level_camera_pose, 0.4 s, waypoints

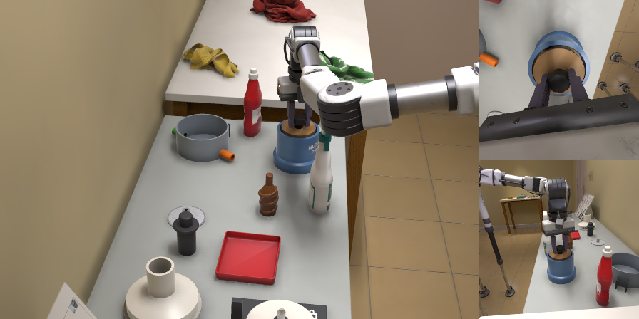R 161 867 1518, 0 100 -1, 99 0 16, 31. Base. Camera 989, 1 54 84, 100 -1 0
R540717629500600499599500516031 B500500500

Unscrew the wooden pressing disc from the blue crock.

R540716630500600499551501586000
